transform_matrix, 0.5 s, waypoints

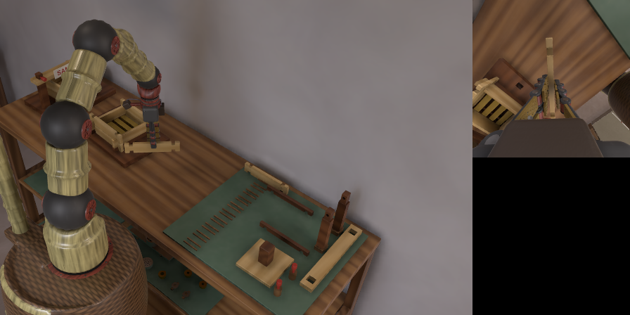R 537 238 952, 0 -1 -100, -70 -71 1, 11. Base. Camera -428 -868 2161, 60 45 -66, 64 -77 5
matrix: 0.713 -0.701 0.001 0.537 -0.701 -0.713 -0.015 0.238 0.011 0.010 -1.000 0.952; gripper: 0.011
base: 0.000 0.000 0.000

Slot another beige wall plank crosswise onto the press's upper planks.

matrix: 0.944 -0.330 -0.003 0.579 -0.330 -0.944 -0.002 0.429 -0.002 0.003 -1.000 0.980; gripper: 0.007
